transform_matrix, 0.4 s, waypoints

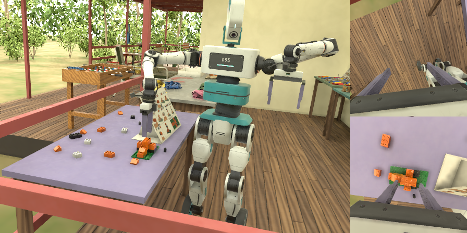R 561 -275 113, 0 -1 -100, -98 -19 0, 72. L 329 362 325, 0 0 -100, 0 -100 0, 128. Base. Camera 1879 439 618, -89 -38 -26, -41 91 7
right matrix: 0.191 -0.982 -0.002 0.561 -0.982 -0.191 -0.008 -0.275 0.007 0.004 -1.000 0.113; gripper: 0.072
left matrix: 1.000 0.000 0.000 0.329 0.000 -1.000 0.001 0.362 0.000 -0.001 -1.000 0.325; gripper: 0.128
base: 0.000 0.000 0.000

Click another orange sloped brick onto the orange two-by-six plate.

right matrix: 0.142 -0.990 -0.003 0.555 -0.990 -0.142 -0.015 -0.338 0.014 0.005 -1.000 0.110; gripper: 0.052
left matrix: 1.000 0.000 0.000 0.329 0.000 -1.000 0.000 0.361 0.000 0.000 -1.000 0.326
